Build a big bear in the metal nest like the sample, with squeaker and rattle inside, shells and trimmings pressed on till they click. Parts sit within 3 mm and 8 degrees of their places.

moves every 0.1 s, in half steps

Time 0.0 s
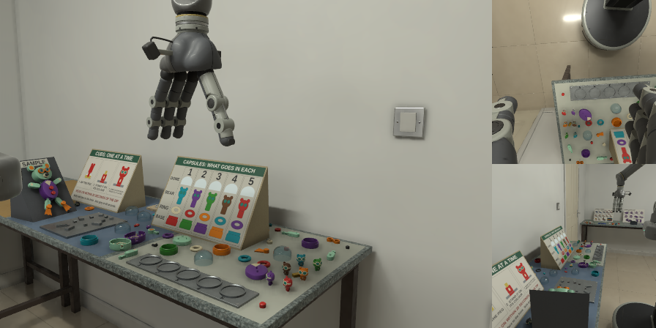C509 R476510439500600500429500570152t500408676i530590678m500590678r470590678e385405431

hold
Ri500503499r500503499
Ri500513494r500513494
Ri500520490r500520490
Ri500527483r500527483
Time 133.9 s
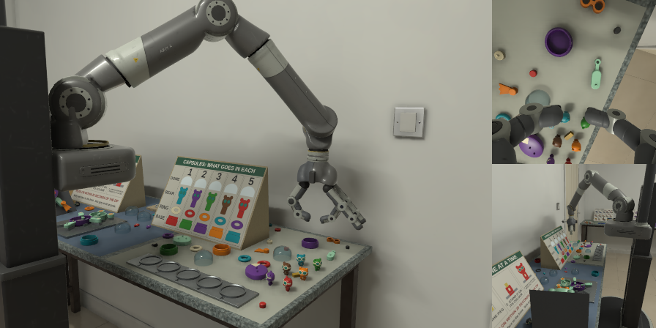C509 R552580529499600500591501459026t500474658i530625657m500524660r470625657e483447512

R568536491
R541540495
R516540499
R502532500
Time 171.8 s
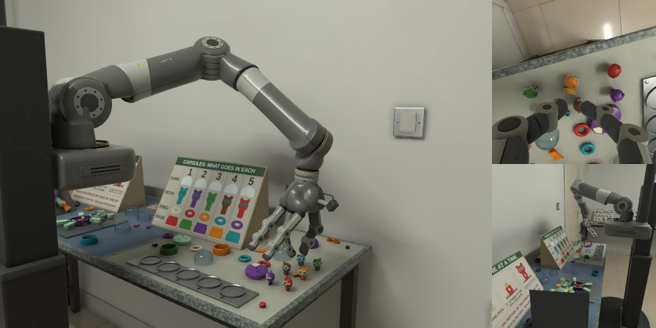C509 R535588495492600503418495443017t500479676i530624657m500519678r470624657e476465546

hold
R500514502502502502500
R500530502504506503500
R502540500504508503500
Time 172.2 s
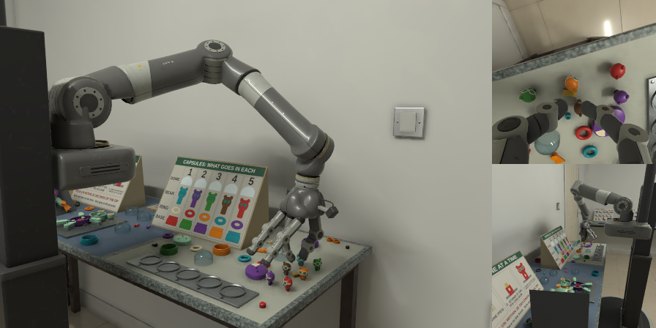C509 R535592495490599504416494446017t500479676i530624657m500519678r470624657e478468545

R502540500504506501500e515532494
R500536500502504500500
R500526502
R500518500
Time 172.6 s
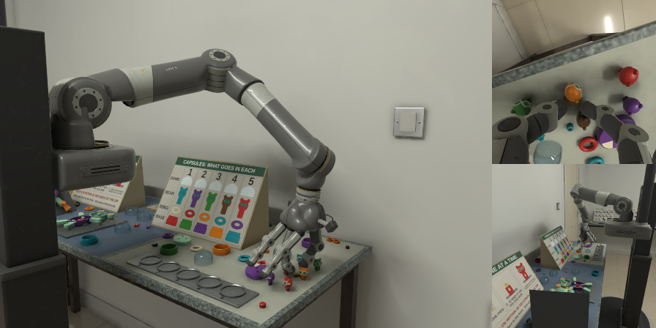C509 R535599495490599506415494448017t500479676i530624657m500519678r470624657e481474544

R500510500
hold
hold
Rt500504500m500496500
Rt500505500m500495500
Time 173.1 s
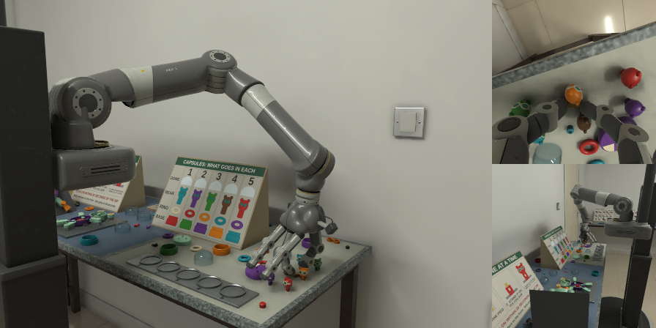C509 R535600495490599506415495448015t500480676i530624657m500518678r470624657e481475544

Rt500505500m500495500
Rt500505500m500495500
Rt500505500m500495500
Rt500505500m500494500
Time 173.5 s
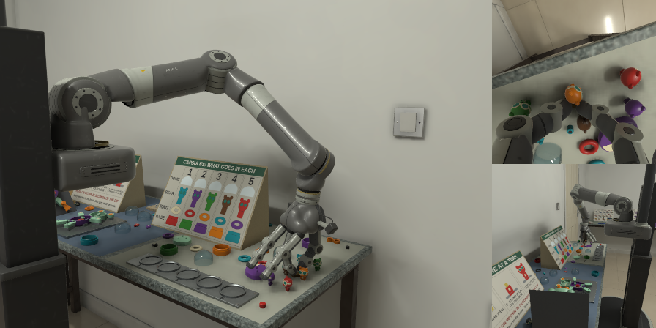C509 R535600495490599506415495448004t500485676i530624657m500513679r470624657e481475544

Rt500501500m500498499
Rt500503498i500498502m500493496r500498502
Rt500505497i500495504m500490495r500493506
R500500500i500493506r500493506
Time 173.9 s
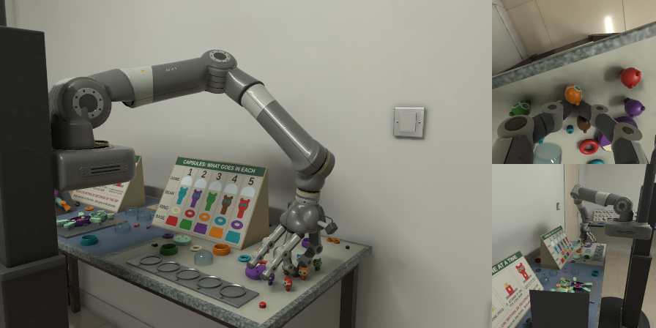C509 R535600495490599506415495448003t500486676i530623658m500512678r470623658e481475544

R500496500i500492506r500492506
R500494500i500492506r500492506
R500492500i500492505r500492506
R500486500i500492505r500492505
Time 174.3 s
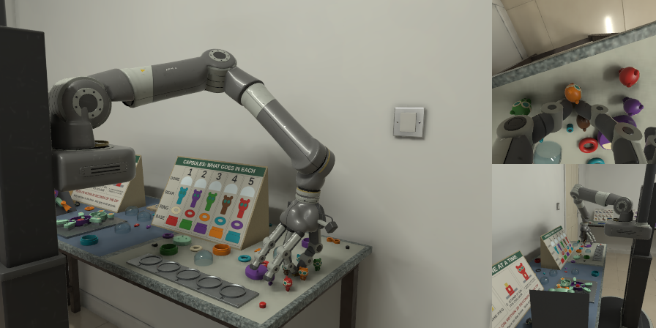C509 R535599495490599506415495448003t500485676i530613666m500512678r470612667e480474544

R500478500i500492505r500492505
R500476500i500493504r500492505
R500476500i500494504r500492505
R500480500i500494504r500493504
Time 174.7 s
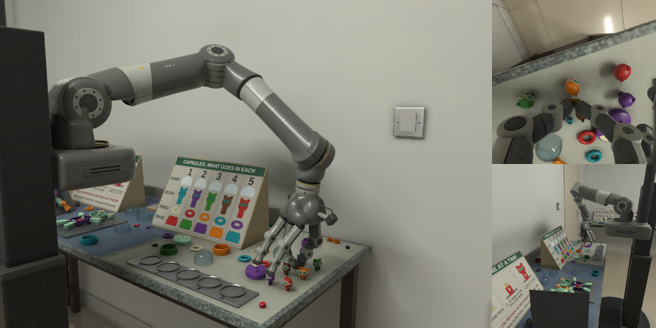C509 R535595495490599506415495448003t500485676i530605670m500512678r470604672e479470544

R500486500i500494503r500496502
R500494500i500493504
hold
Ri500496502r500498500
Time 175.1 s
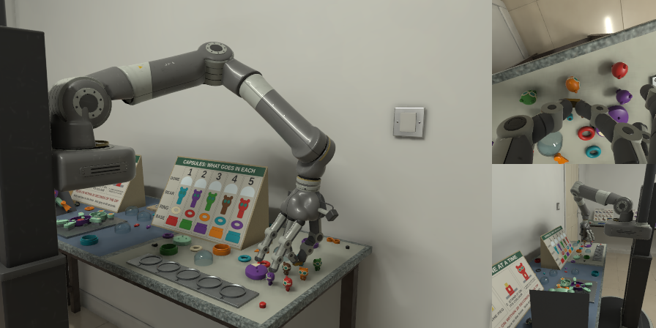C509 R535592495490599506415495448003t500485676i530597675m500512678r470598675e479469544

hold
R498498500r500497501
R493490505502498500500
R484482511500494500500
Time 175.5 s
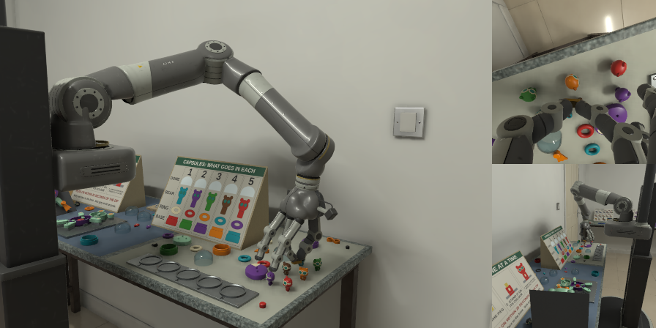C509 R535591496490599506415495447003t500485676i530594676m500512678r470595676e478468544

R468484523500488500500
R451486536500484500500
R431492547500478500500
R419494557500474500500
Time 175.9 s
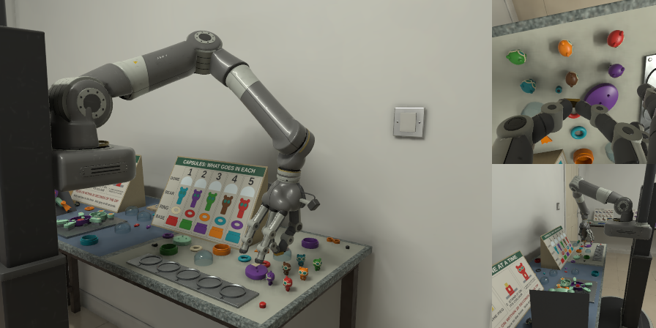C509 R522588505490599505424495435003t500485676i530594676m500512678r470595676e470461550

R415496561500472502500
R415498561500470502500e434468542
R415500559500470502500
R415500559500472502500
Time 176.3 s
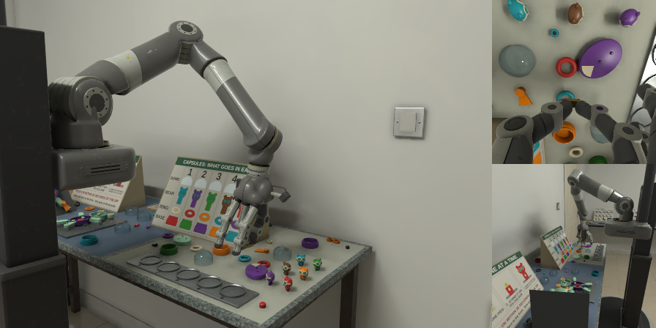C509 R502588518489599502441495420003t500486676i530594676m500512678r470595676e455453559

R415500561500472500500
R416500563500472500500
R421500570500470502500
R427500575500470502500
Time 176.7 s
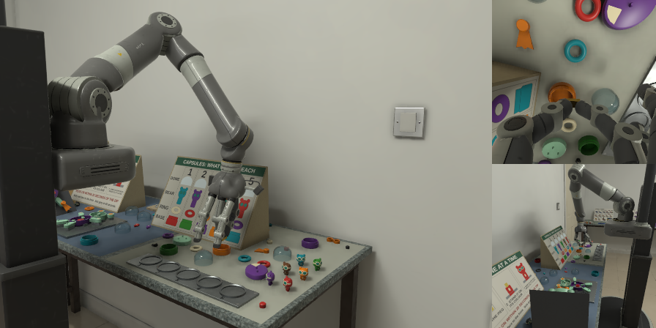C509 R486588531489599500458495409003t500486676i530594676m500512678r470595676e438445565

R430500577500472502500
R434498580500472502500
R434500580502472500500
R430500577502472500500
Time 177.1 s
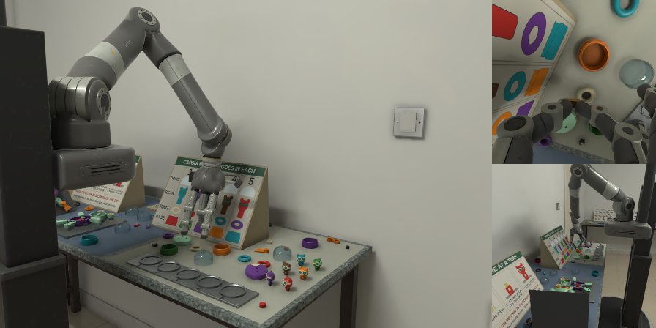C509 R471588548489599497479495402003t500486676i530594676m500512678r470595676e420442568

R425500572500474500500e418492506
R421500570500476500500e416494504
R418500565502474502500e421492499
R415500559502474502500e426490492
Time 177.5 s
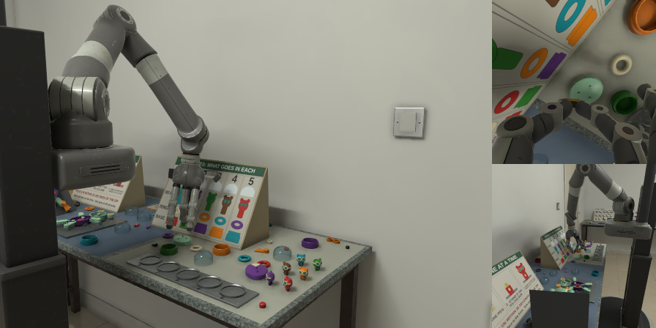C509 R453588564489599495499495400003t500486676i530594676m500512678r470595676e401440569

R412500552500474500500e428486484
R407498547500476500500e428486480
R404498541502474500500
R403500536502472500500
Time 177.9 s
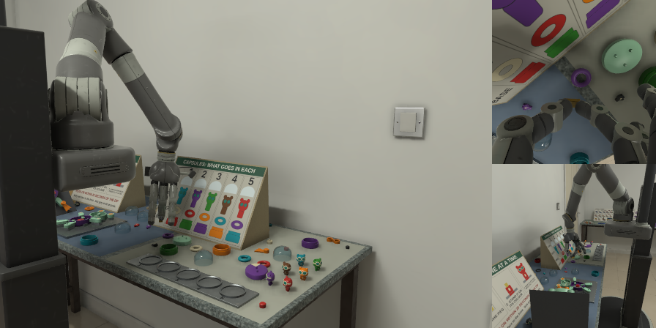C509 R432588575491599493519495402003t500486676i530594676m500512678r470595676e385437565

R403500534500472500500
R401500536500472502500
R402500540500470502500
R407500547502470500500
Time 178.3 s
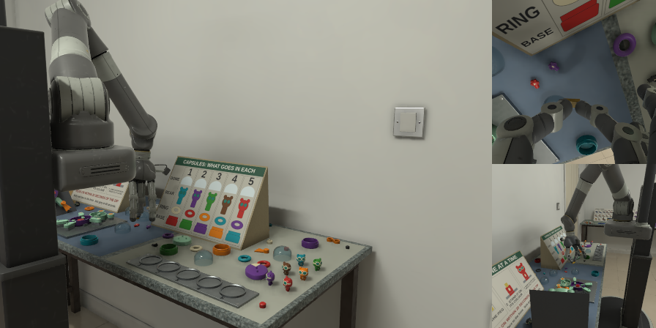C509 R408588584493599491544495410003t500486676i530594676m500512678r470595676e371436559

R410500552502472500500
R412500554500472502500
R413500558500472502500
R415500561500472500500e449526489
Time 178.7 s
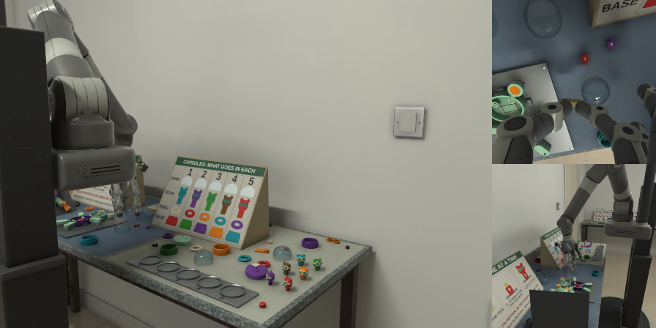C509 R388588597495599489562495422003t500486676i530594676m500512678r470595676e359439555

R415500559502472500500
R415502557502472500500
R426502552502474502500
R440504543500480502500
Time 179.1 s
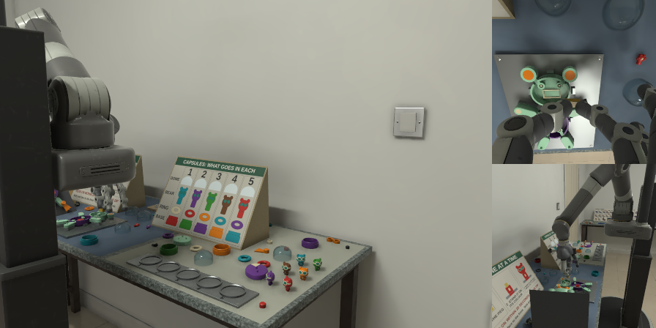C509 R370588609497599489577495436003t500486676i530594676m500512678r470595676e351445554

R454504531500486500500
R468506521502490500500
R484510511
R495512505
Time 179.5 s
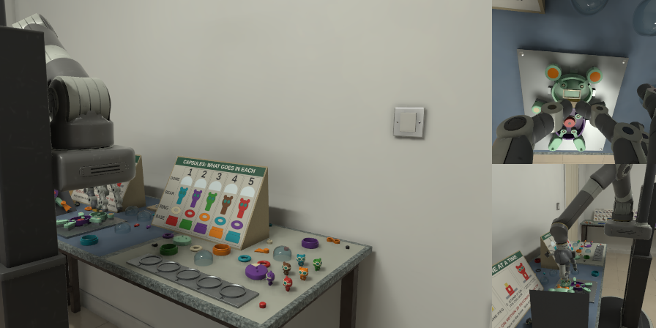C509 R364590613498599489581495441003t500486676i530594676m500512678r470595676e348449555

hold
hold
R502498498500498500500
hold
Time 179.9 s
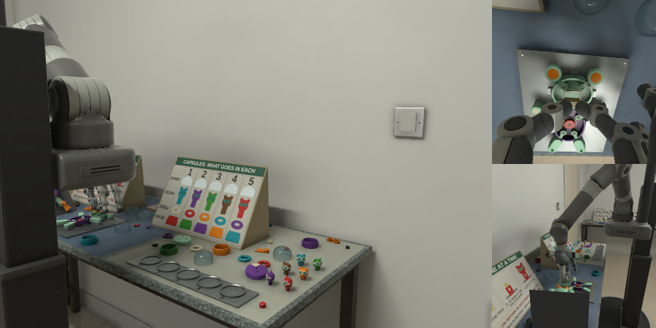C509 R364590613498599489581495442003t500486676i530594676m500512678r470595676e348450555

hold
R500506498
R502512498
R502512498
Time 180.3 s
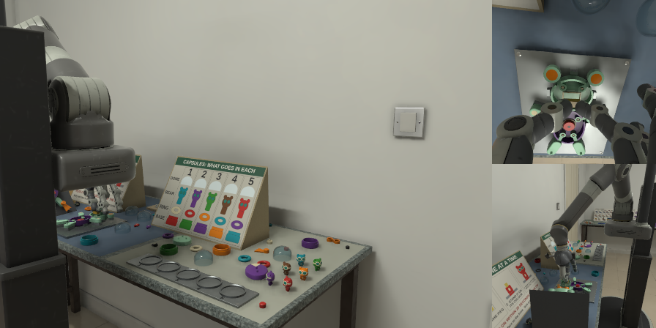C509 R364592613498599489581495442003t500486676i530594676m500512678r470595676e348451556

R502512498
R502514498
R500512500
R500510500
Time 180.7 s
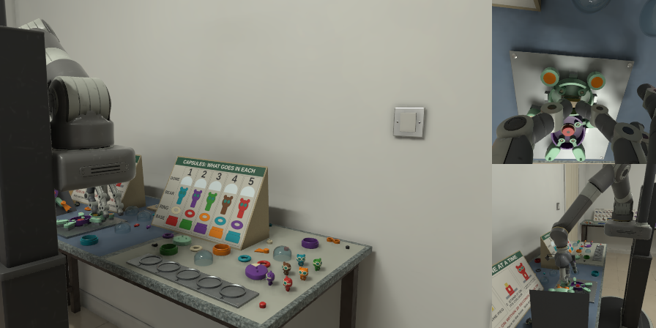C509 R365595613498599489581495442003t500486676i530594676m500512678r470595676e348452557

R500506500
R500504500
hold
hold
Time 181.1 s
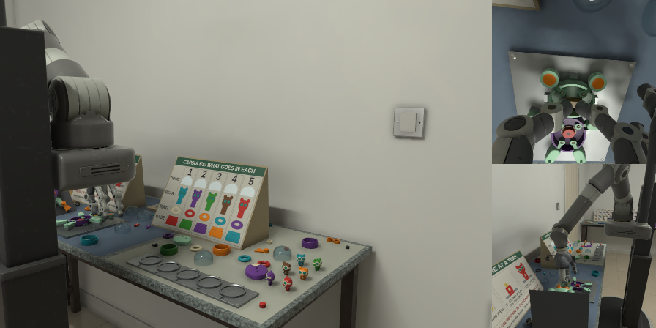C509 R365596613498599489581495442003t500486676i530594676m500512678r470595676e348453557

hold
R500498498t500505498i500503499m500492497r500503499
R500494498t500501499i500514493m500498498r500514492
R500492500t500496500i500521488m500504500r500521487
R500492500t500495500m500506500r500521486
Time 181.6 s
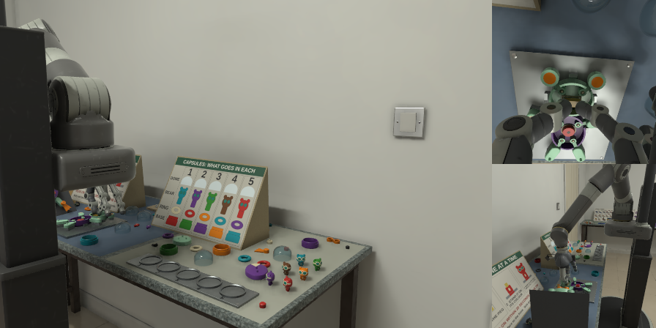C509 R365595612498599489581495442006t500484676i530610668m500513678r470611667e348452557

R500494500t500495500i500516489r500514490
R500494500i500512491r500508494
Rr500505496
Rr500504497
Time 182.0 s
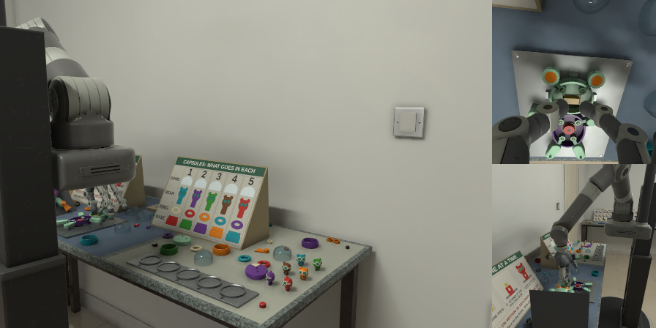C509 R365594613498599489581495442014t500480676i530623658m500518678r470623658e348452556

Rr500503498
Ri500502498
R500496498t500496500m500504500
R500486498t500487500m500513500
R502474498500502500500t500480500m500520500
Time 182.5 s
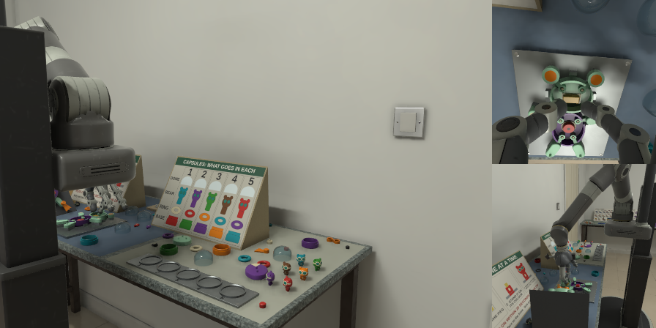C509 R365592612498599489581495442023t500476676i530623659m500522678r470625657e348451556

R516466489500508500500t500478500m500521500
R533466475502514498500
R554476456502526498500
R572486443502536498500m500503500
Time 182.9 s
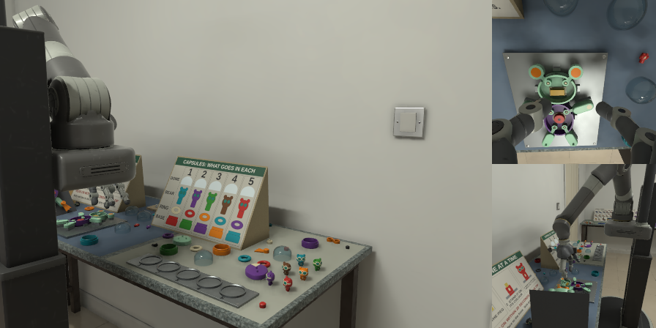C509 R372586607497600490573495432063t500456676i530623659m500542678r470625657e351443552

R581494439503540496500e516472489
R582498435503542496500e516476491
R580500434503542496500
R582500437503540496500
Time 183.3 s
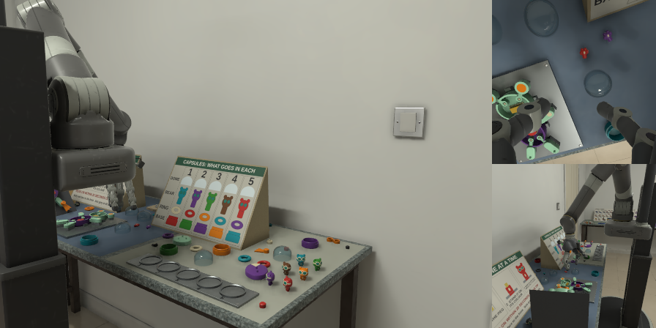C509 R390585593497600494548497412065t500454676i530623659m500543678r470625657e356437550

R585500441501542494500
R586500446501544494500
R591502456501544494500
R595502465501544496500
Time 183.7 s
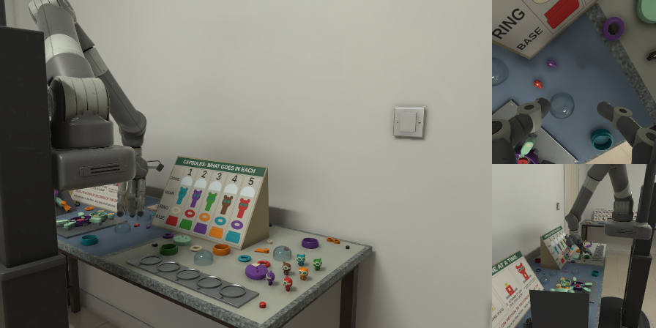C509 R409585581499600497516497401065t500454676i530623659m500543678r470625657e364434553

R598500470499542496500
R598500474499540494500
R598500470499538494500
R595500465501536496500e545520534
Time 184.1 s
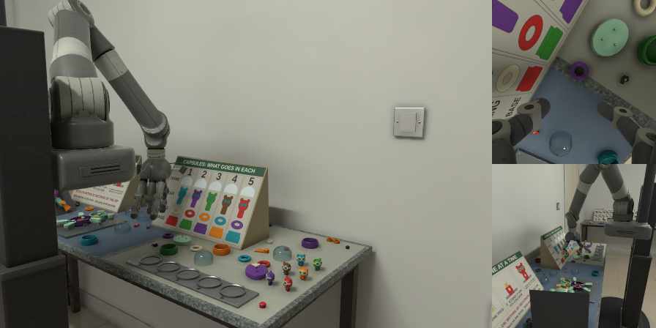C509 R431585575501600497484497401065t500454676i530623659m500543678r470625657e374437561

R596500459501536496500e547520534
R591502453499534494500e554518531
R588502448499534494500e558516526
R585500443499534496500
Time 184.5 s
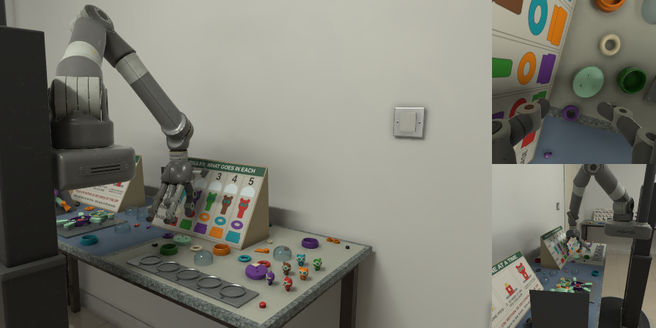C509 R450586566503600496461498408065t500454676i530623659m500543678r470625657e386441568

R580498436499532496500
R574500431499532496500
R571500427497534495500
R568500424497534495500
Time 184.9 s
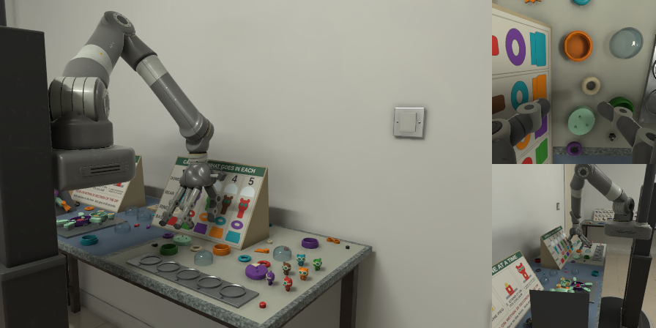C509 R469586549504600494436498424065t500454676i530623659m500543678r470625657e401444572

R560500419497536495500
R555500416496536497500
R551502413496538497500
R550502411497540495500
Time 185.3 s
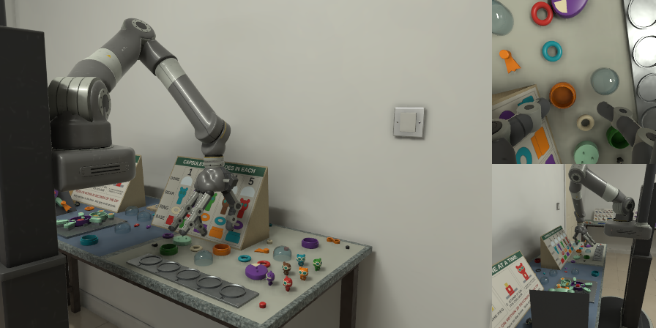C509 R482586531504599491416498445065t500454676i530623659m500543678r470625657e418449573

R550500411495542495500
R553500414494544497500
R562500421494544497500
R571502429494542497500
